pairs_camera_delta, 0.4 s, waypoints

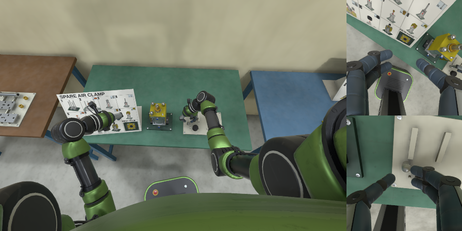R 97 29 1023, 0 45 89, 99 -15 8, 25, tips 0 -24 145, 12 19 146, -12 19 146. L -275 27 725, -6 6 100, 88 -47 8, 39, tips 0 29 146, 12 -27 146, -12 -28 146. Base. Camera 1001, 0 -45 -89

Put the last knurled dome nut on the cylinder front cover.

R: position x=+2 y=+5 z=+11 rotation rx=+0.1 ry=+0.4 rz=+0.5 grip=-7 thumb thumb_x=+0 thumb_y=+2 thumb_z=+0 index index_x=+0 index_y=+0 index_z=+0 middle middle_x=+0 middle_y=+0 middle_z=+0 | L: position x=+0 y=+0 z=+0 grip=+1 thumb thumb_x=+0 thumb_y=+0 thumb_z=+0 index index_x=+0 index_y=+0 index_z=+0 middle middle_x=+0 middle_y=-1 middle_z=+0 | base forward=-1 left=+0 turn_left=+0.0
